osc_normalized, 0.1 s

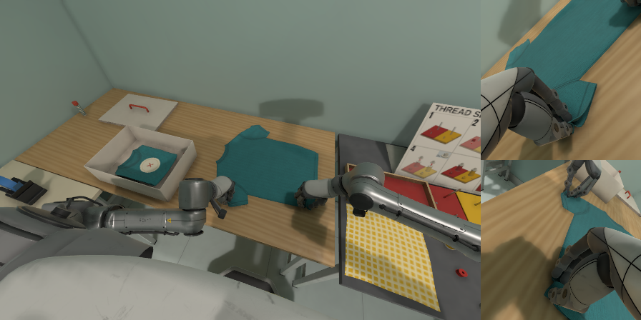R 472 -126 17, 0 -3 -100, 0 100 -3, 15, tips 16 35 134, 24 66 135, 7 65 135, -11 61 132. L 399 168 17, -2 0 -100, -97 24 2, 1, tips 17 -42 135, 25 -58 136, 6 -60 136, -11 -61 132. Base. Head 18 52. Camera 125 23 655, 59 19 -79, 31 -95 0

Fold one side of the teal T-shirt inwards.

[-0.004, 0.004, 0.000, 0.000, 0.000, 0.000, 0.87, 0.001, 0.006, 0.000, 0.000, -0.015, 0.000, 0.000, -0.010, 0.001, 0.000, -0.012, 0.000, 0.000, 0.000, 0.000, 0.000, 0.000, 0.000, 1.00, 0.001, -0.008, 0.000, 0.001, 0.010, -0.002, 0.000, 0.015, 0.000, 0.000, 0.010, 0.000, 0.000, 0.000, 0.000, 0.000, 0.000]
